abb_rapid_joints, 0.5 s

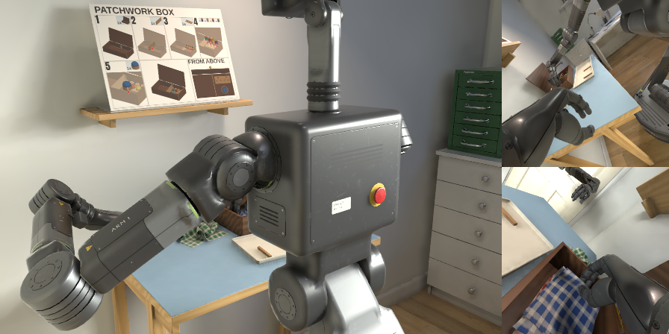R joints 62 28 -59 38 122 -75 -105, 585 -185 55, 15 37 -92, -6 93 36, 0, tips 16 43 122, 23 58 125, 6 57 125, -10 43 56, -22 42 51. L joints 9 59 -2 105 -70 86 110, 342 301 131, 1 -24 -97, -3 97 -24, 20, tips 15 -29 124, 24 -64 125, 6 -65 125, -10 -40 66, -22 -39 59. Torso joints 321. Base. Camera -631 630 604, 79 -56 -26, -59 -81 -2
T_ROB_R: MoveAbsJ [62.0,28.2,-58.7,37.6,122.1,-75.5,-104.7], vmax, fine, tool0;
T_ROB_R: g_MoveTo 0.0;
T_ROB_R: Set_thumb [16.2,43.0,122.0];
T_ROB_R: Set_index [23.2,57.7,125.0];
T_ROB_R: Set_middle [6.0,56.9,124.9];
T_ROB_R: Set_ring [-10.0,43.3,55.7];
T_ROB_R: Set_little [-21.8,41.7,51.0];
T_ROB_L: MoveAbsJ [9.2,59.1,-2.3,104.6,-70.4,86.5,110.2], vmax, fine, tool0;
T_ROB_L: g_MoveTo 20.2;
T_ROB_L: Set_thumb [15.1,-29.4,124.4];
T_ROB_L: Set_index [24.0,-64.2,125.2];
T_ROB_L: Set_middle [6.4,-64.8,125.3];
T_ROB_L: Set_ring [-9.8,-40.2,66.1];
T_ROB_L: Set_little [-21.6,-39.1,59.1];
Set_torso [321.0];
Set_base [0.0,0.0,0.0];

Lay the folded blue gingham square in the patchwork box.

T_ROB_R: MoveAbsJ [61.4,26.5,-58.3,35.4,122.1,-75.4,-106.1], vmax, fine, tool0;
T_ROB_R: Set_thumb [16.7,52.6,118.3];
T_ROB_R: Set_index [22.0,50.5,122.4];
T_ROB_R: Set_middle [5.6,50.1,121.7];
T_ROB_R: Set_ring [-10.1,43.6,55.5];
T_ROB_R: Set_little [-21.2,41.0,51.3];
T_ROB_L: Set_thumb [15.0,-29.5,124.4];
T_ROB_L: Set_index [24.1,-64.9,125.1];
T_ROB_L: Set_middle [6.3,-65.0,125.5];
T_ROB_L: Set_ring [-9.9,-39.9,65.8];
T_ROB_L: Set_little [-21.2,-39.4,58.3];
Set_base [0.0,0.1,0.0];
